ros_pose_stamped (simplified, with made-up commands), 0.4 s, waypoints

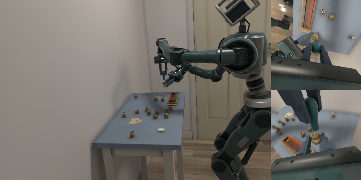R 509 0 87, 57 69 -45, 77 -64 0, 32. L 520 2 169, 0 1 -100, 98 19 0, 25. Base. Camera 51 1494 503, 41 -87 -27, -91 -40 -10
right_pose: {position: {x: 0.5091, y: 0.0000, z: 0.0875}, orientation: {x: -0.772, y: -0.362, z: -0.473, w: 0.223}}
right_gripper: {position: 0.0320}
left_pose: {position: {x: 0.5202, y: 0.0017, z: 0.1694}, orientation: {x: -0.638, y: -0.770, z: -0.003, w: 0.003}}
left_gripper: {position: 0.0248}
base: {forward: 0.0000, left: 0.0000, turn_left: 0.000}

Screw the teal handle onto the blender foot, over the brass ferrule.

right_pose: {position: {x: 0.5093, y: 0.0003, z: 0.0874}, orientation: {x: -0.772, y: -0.362, z: -0.473, w: 0.223}}
right_gripper: {position: 0.0001}
left_pose: {position: {x: 0.5146, y: 0.0030, z: 0.1615}, orientation: {x: -0.638, y: -0.770, z: -0.003, w: 0.003}}
left_gripper: {position: 0.0003}
base: {forward: 0.0000, left: -0.0001, turn_left: 0.000}
